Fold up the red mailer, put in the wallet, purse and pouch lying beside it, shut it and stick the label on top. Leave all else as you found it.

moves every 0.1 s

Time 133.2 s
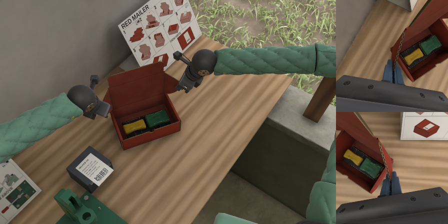C555 R506755456462589527544492589002e648681413 L437754428509589545594508467002e365672300

R495503485504524505500 L515504493507476499500
R493504486504524506500e481497507 L515504494507476499500
R492503486504524506500e479497508 L515504495507477498500
R492503487504523507500e477500509 L514504496507477497500
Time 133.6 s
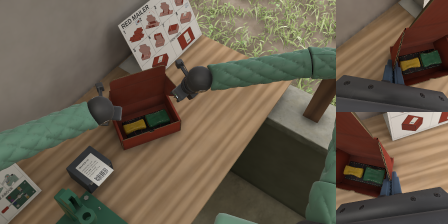C555 R503756451467584544572493569002e643679414 L442756426493584554600508501002e369668305

R492504488504524507500e475503511 L514504497508477497500
R491504489503523508500e472505512 L514504499507477496500
R491504490503522508500 L514505499508478496500
R494508490508516509500 L511509497512484499500
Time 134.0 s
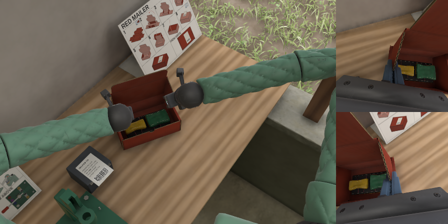C555 R500758447475578558591499541002e635680418 L448758426478578559594501534002e373669313

R498512490515510509500 L508513494517491503500e504520519
R501516490519504509500 L506516491520496507500e500525516
R502515491521501509500 L505516491521499508500e500530517
R502511494514500506500 L503512493514500505500e499524512
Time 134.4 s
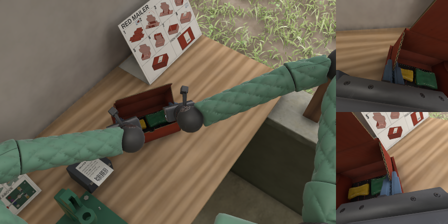C555 R500764443471558576594503533002e632688421 L450764423467558575591498542002e374677319

hold
L501500498501500500500
hold
hold
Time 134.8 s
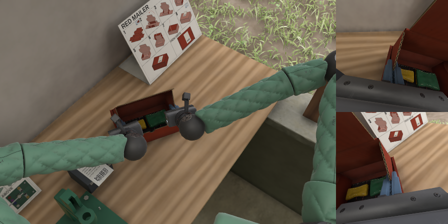C555 R500765443470553579594504533002e631690422 L450765423466553578591497542002e374679320

L500500499500501500523
hold
hold
hold
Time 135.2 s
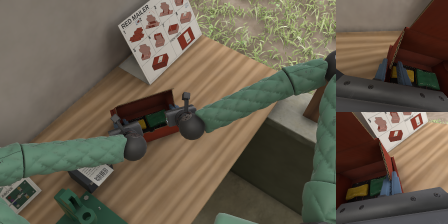C555 R500766443470553579594503534002e631690422 L451765423467553578591497541025e373679320

L501497496
L505488484
L510476471e498488490
L509465469e499480485
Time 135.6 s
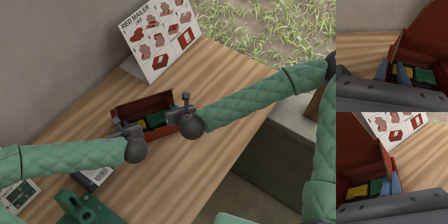C555 R500766443470553579594503534002e631690422 L452761417467553578591497541025e373676317

L506458475499502500533e498475479
L502456485492511503500e495469467
L500455492484522507500e495461456
L499455494480527508500e498459453
